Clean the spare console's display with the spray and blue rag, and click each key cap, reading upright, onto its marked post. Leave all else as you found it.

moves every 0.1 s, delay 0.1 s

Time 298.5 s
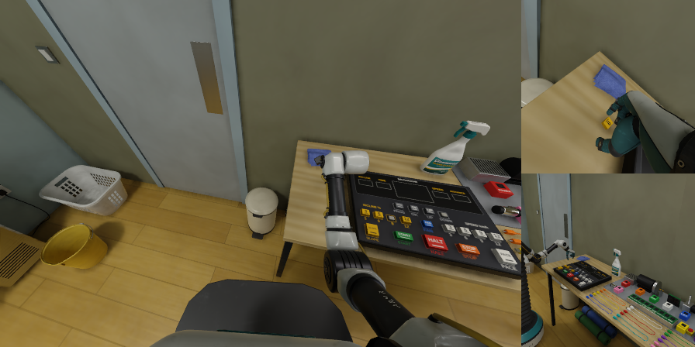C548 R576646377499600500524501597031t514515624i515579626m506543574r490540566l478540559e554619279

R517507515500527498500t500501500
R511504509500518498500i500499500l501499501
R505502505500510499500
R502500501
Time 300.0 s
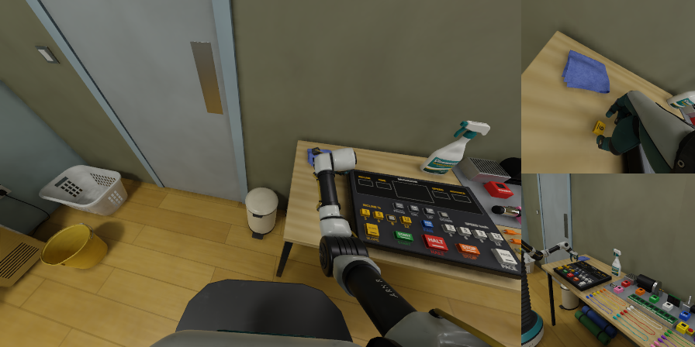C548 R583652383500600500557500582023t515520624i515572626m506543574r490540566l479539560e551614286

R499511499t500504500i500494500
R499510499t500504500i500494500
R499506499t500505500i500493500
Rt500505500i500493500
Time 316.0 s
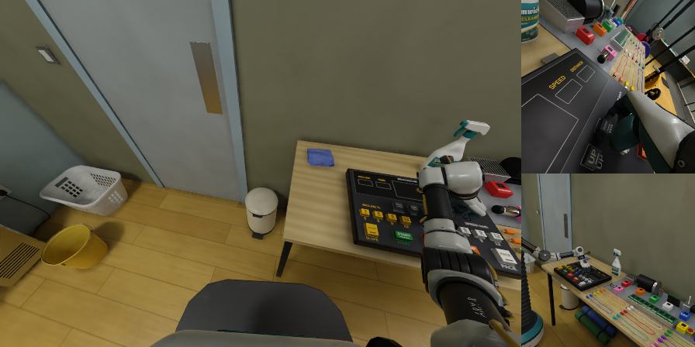C548 R672644332499600499598501478012t516527624i516563625m507545563r490542556l478541551e599601273

hold
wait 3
R499498499t500506499i500495499
R499497499t500499500i500499500
Rt500498500i500502500
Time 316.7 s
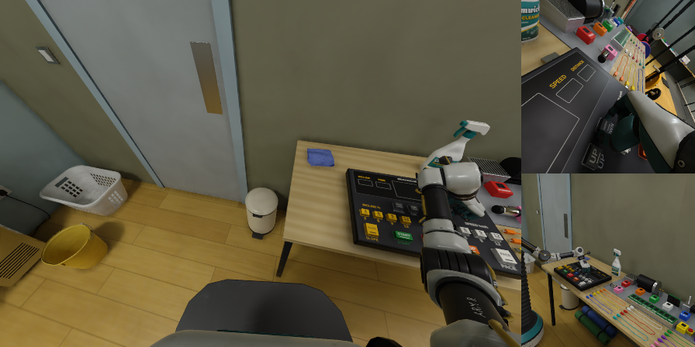C548 R672644332499600499598501478012t516527624i516563625m507545563r490542556l478541551e599601273

R499495498t500496500i500504500
R499489498t500494500i500508500m500499503r500499502l500499501
R499484498t500496500i500508500m500500506r500497503l501498505
R503484498500500498500t499498500m500499507r500499506
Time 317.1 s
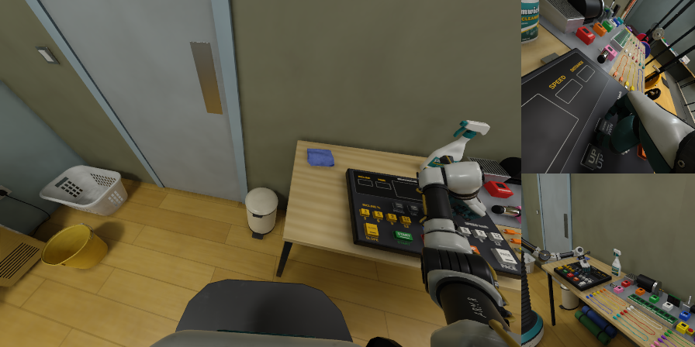C548 R672642332499600499598501478021t516521624i516570625m507544565r490541557l478540552e599600272

R508487496500500496500m499500506r500499504
R513491493499500494500m499500505r500500503l500500502
R516496492499500493500r500500502l500500502
R511504494499500494500m500500502r500500502
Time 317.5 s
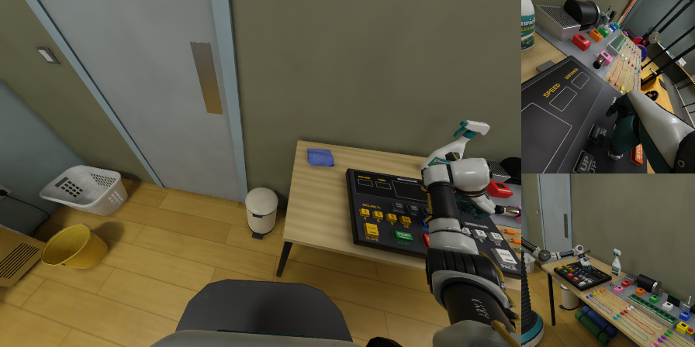C548 R676638331505600498597495478023t515520624i516573625m506544573r490540562l479539556e601599272

R504511497500500497500i499500500r500500502l500500502
R499518499r500500502
R498519499r500500502l501500502
R498520498t501500501
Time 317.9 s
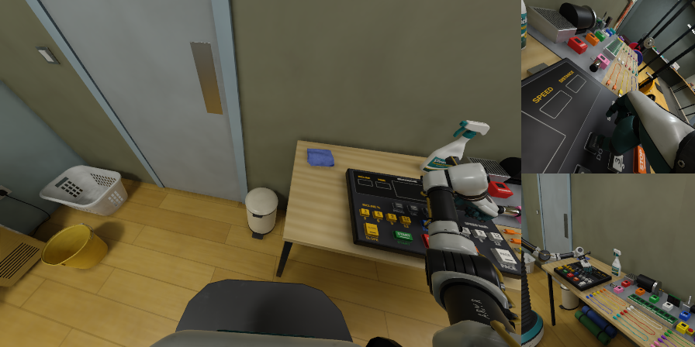C548 R680641331509600499597491478023t514521623i515574625m506543574r490540565l478539559e601600273

R499519498
Rt501498502
Rt502498502
Rt502498502
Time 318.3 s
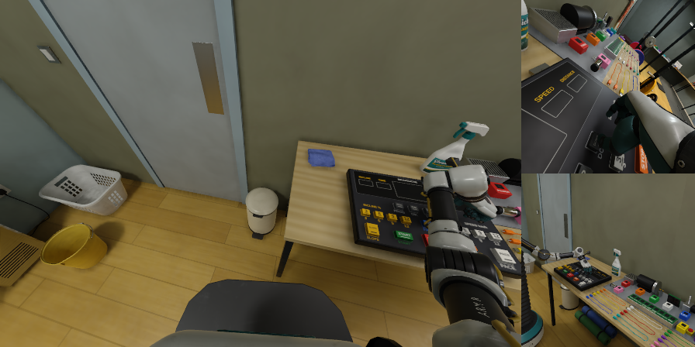C548 R681641331508600500597492478022t514521623i515574625m506543574r490540566l479539560e602599274

R498517498t502485501i500510500
R498513498t503483501
R497504498t503482501i500508500
R496493499t502482500
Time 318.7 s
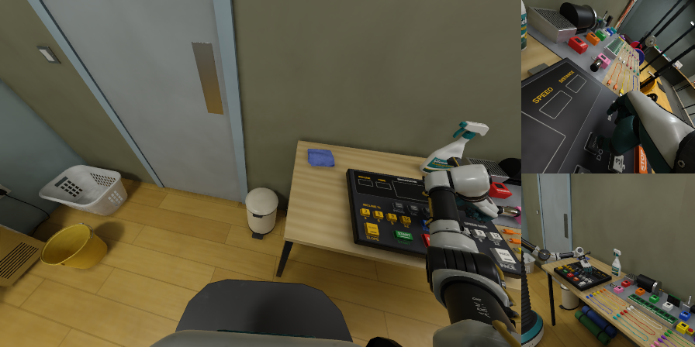C548 R681641331508600500597492478030t515518624i515581625m506544574r490540566l479539560e602599274

R495481500t501482500
R496468500t500490499
R501457494t498504500
R509451486t498509500
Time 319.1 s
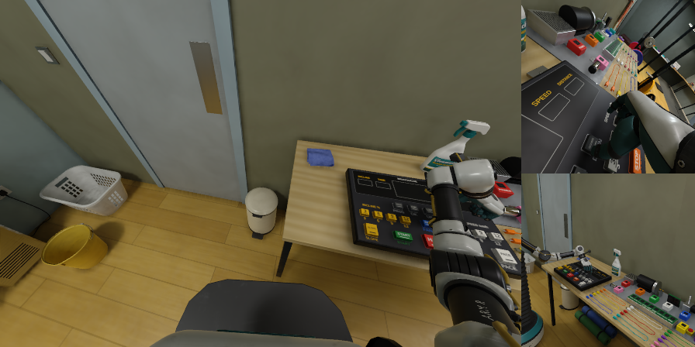C548 R679635330508600498597492478049t517500624i515584625m506544574r490540566l479539560e601599271

R515447480
R518447478
R516452480t500502500
R512461484
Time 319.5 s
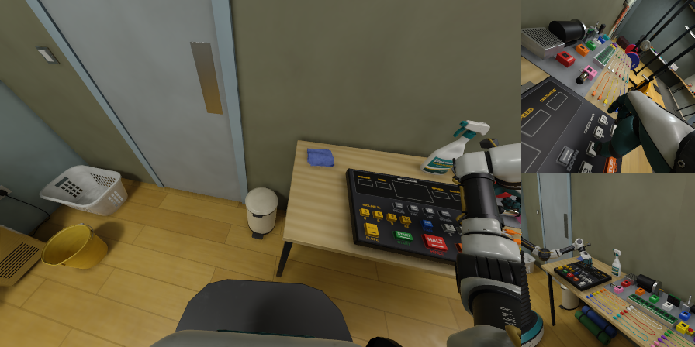C548 R684616324509600498597491478041t515508624i515584625m506544574r490540566l479539560e609592266

R507474490
hold
R499496498
hold
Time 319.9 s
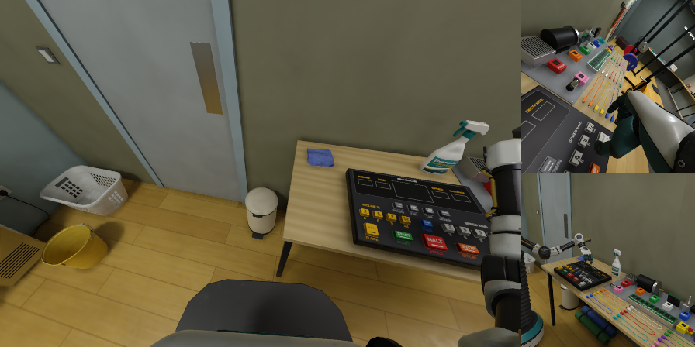C548 R688605319508600498597491478040t515509624i515584625m506544574r490540566l479539560e614587264

hold
hold
hold
hold
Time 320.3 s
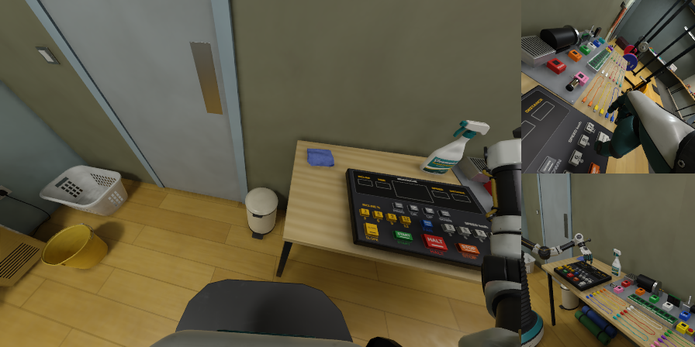C548 R688605319508600498597491478040t515509624i515584625m506544574r490540566l479539560e614587264

hold
hold
hold
hold
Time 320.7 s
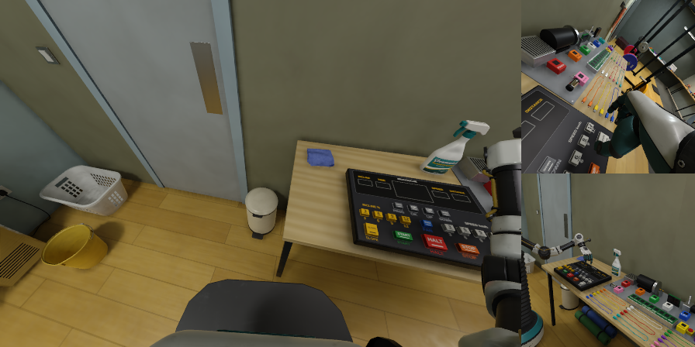C548 R688605319509600498597491478040t515509624i515584625m506544574r490540566l479539560e614587264

done
